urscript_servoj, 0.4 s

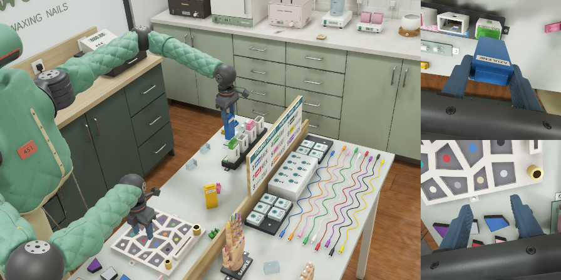R joints 94 31 -115 129 -104 70 23, 514 -21 149, 0 0 -100, 98 -21 0, 50. L joints 91 83 -98 109 88 -83 10, 644 593 252, 0 0 -100, -28 -96 0, 47. Torso joints 828. Base. Camera 1163 -902 1246, -31 76 -57, 94 32 -9
servoj([1.6319, 0.5348, -2.0158, 2.2578, -1.8081, 1.2219, 0.3978]) # right
rq_move(138) # right
servoj([1.5867, 1.4500, -1.7032, 1.9039, 1.5325, -1.4536, 0.1773]) # left
rq_move(145) # left
set_torso([0.828])
set_base([0.000, 0.000, 0.0000])

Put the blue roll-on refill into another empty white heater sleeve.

servoj([1.6318, 0.5357, -2.0161, 2.2581, -1.8083, 1.2215, 0.3973]) # right
servoj([1.5472, 1.4424, -1.6822, 1.7416, 1.5409, -1.4344, 0.0618]) # left
rq_move(159) # left
set_base([0.000, 0.000, -0.0001])
